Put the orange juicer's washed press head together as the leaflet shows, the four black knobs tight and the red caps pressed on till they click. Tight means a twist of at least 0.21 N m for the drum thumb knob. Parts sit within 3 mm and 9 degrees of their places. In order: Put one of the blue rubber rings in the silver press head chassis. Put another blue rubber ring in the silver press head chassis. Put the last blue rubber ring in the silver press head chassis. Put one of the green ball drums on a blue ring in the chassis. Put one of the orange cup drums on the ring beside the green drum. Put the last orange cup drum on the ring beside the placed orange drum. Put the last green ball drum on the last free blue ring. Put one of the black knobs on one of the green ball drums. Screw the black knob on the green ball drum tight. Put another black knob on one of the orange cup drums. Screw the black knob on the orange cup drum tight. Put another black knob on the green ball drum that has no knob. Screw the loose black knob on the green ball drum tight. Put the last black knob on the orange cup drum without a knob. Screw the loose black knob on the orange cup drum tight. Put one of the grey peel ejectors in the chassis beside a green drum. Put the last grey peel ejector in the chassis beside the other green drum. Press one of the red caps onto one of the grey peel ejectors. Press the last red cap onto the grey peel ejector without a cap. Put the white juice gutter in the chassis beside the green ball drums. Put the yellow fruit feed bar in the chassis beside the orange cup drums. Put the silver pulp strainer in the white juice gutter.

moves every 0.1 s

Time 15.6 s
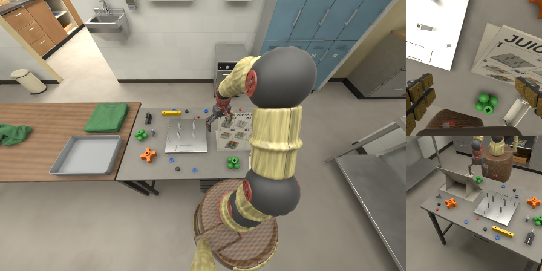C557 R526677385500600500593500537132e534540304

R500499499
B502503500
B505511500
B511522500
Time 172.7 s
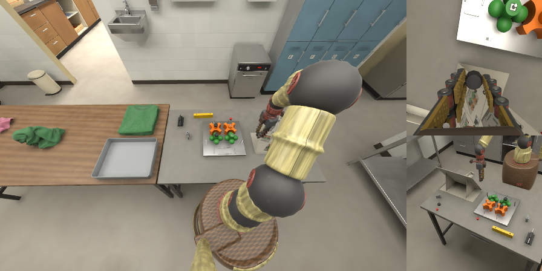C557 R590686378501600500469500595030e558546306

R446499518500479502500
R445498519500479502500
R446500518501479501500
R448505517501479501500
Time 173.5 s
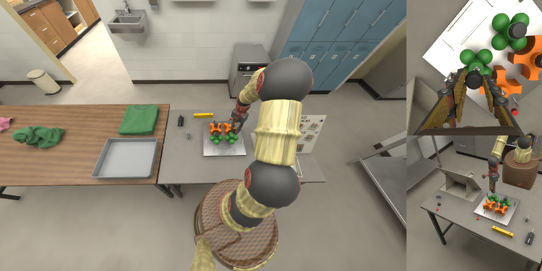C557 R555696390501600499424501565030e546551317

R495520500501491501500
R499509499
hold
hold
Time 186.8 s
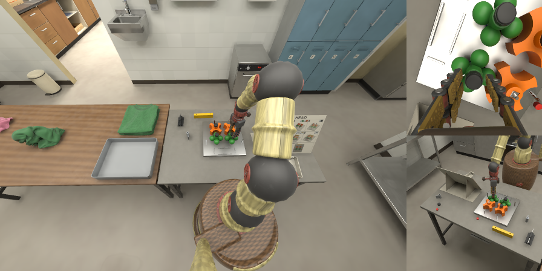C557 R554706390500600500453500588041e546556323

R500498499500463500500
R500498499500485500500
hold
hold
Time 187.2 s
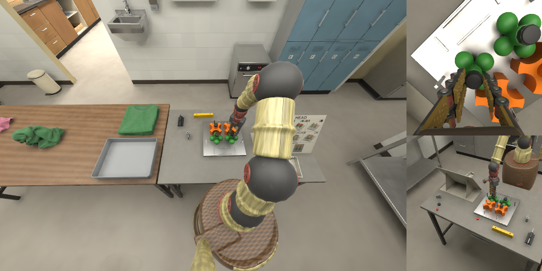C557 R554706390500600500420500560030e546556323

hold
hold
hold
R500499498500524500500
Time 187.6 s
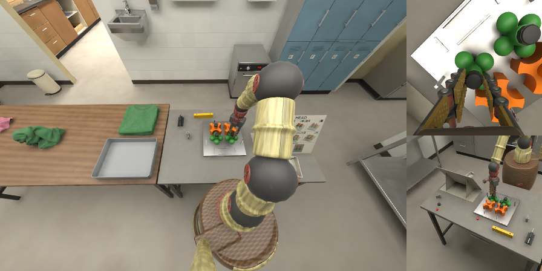C557 R554706390500600500421500562029e546556323

R500499498500547500500
R500499498499559500500
R500499498499560500500
R499498498499560500500
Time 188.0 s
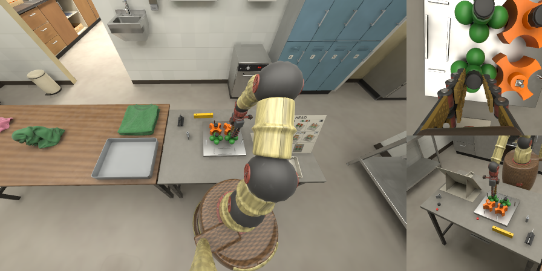C557 R554706390500600500480500598029e546556323

R499498498499560500500
R499498498499560500500
R499498499500560500500
R499498499500560500500
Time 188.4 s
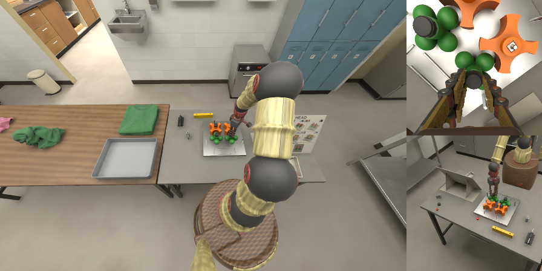C557 R554706390500600500568500573029e545556323

R499498499500560500500
R499498499500560501500
R499498500500560501500
R499498500500560500500
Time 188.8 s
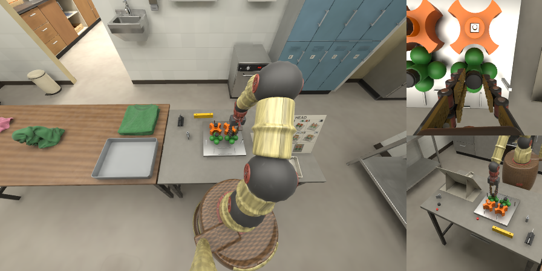C557 R554706390500600500600500509029e546556323

R499498500500560500500
R500498500500560500500
R500498500501560500500
R500498500501560500500
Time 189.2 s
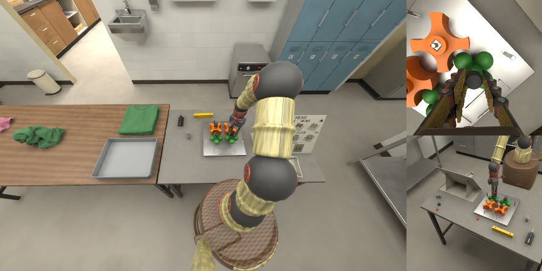C557 R554706390500600500566500425029e546556324

R500498500500559500500
R501498500500559500500
R501498500500560499500
R501498500500560499500
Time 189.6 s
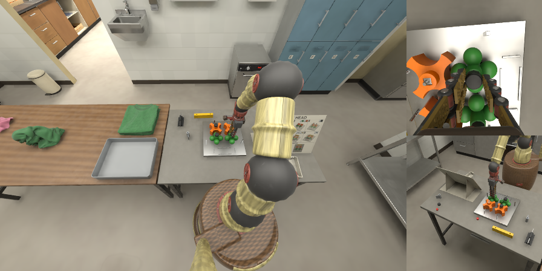C557 R554706390500600500488500401029e546556323

R501498500500560499500
R501498499500560500500
R501498499500556500515
R501498499500537500512
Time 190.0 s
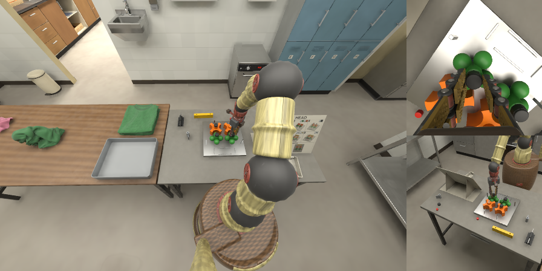C557 R554706390500600500421500439029e546556323

hold
hold
hold
hold
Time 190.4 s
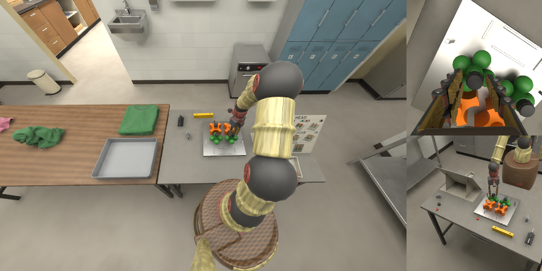C557 R554706390500600500418500443042e546556323

R500498499500496500500
R500498499500477500500
R500498498500456500500
R499498498500443500500
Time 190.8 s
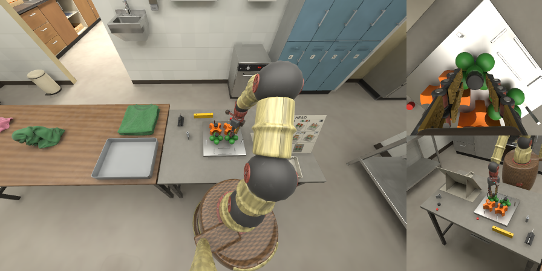C557 R554706390500600500447499415042e546556323

R499498499501440500500
R499498499501440500500
R500499498501440500500
R500499498500440500500
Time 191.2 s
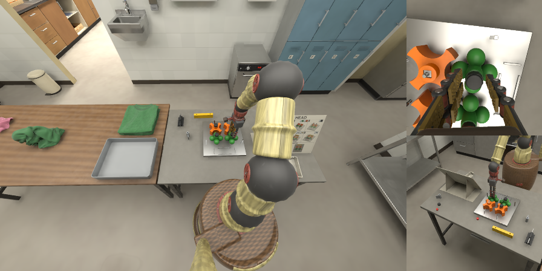C557 R554706390500600500528500404042e546556323

R500498499500440500500
R499498500500441500500
R499498499501441500500
R500499498501440500500
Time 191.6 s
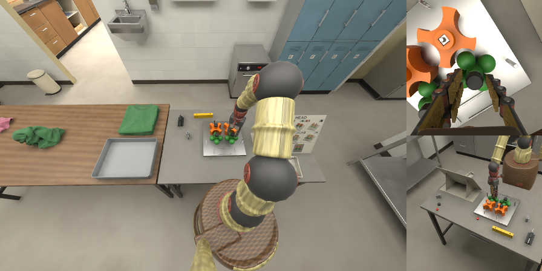C557 R554706390500600500590500456042e546556323

R500498498500440500500
R500498499500440500500
R499498499501440500500
R500499499501440500500
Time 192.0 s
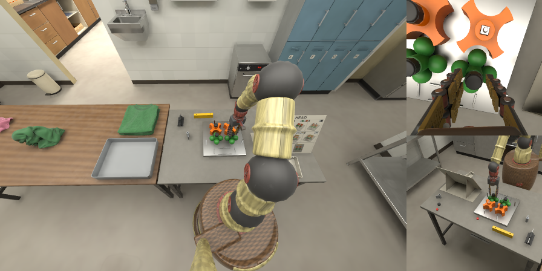C557 R554706390499600500593501538042e546556323

R500499498501441499500
R500498499500441499500
R499498499500440500500
R499498500500440500500
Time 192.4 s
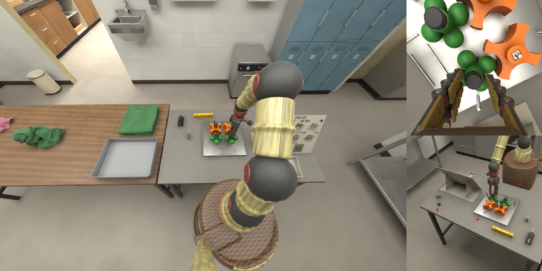C557 R554706390500600500534500594042e546556323

R499499498500440500500
R499498498501440500500
R500498498501441500479
R500498499501441500500
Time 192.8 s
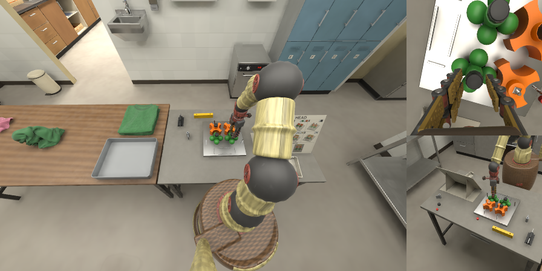C557 R554706390500600500453500588042e546556323

R500498499500444500500
R499498499500463500500
R499498499500485500500
hold
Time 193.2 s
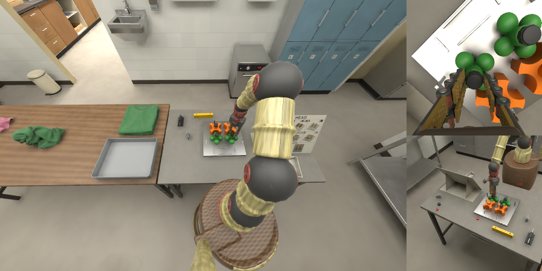C557 R554706390500600500420500561033e546556323

hold
hold
hold
hold
R500498498500523500500
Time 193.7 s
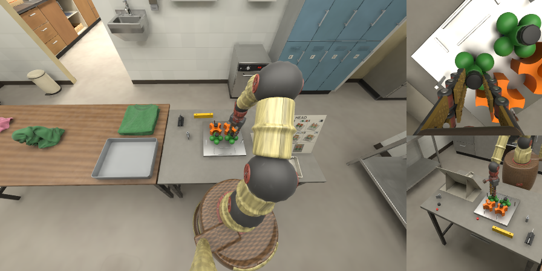C557 R554706390500600500421500561030e546556323

R500498499500546500500
R501498499500559500500
R501498499500560500500
R500498499500560500500
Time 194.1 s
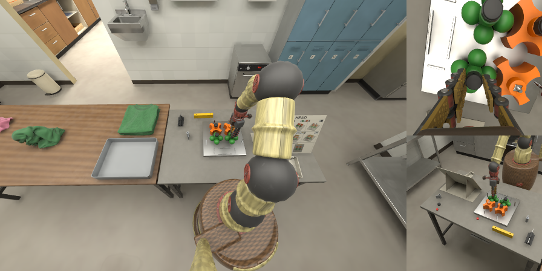C557 R554706390500600500480500598029e546556323

R500498499499560500500
R500498499499560500500
R500498498499560500500
R500498498500560500500
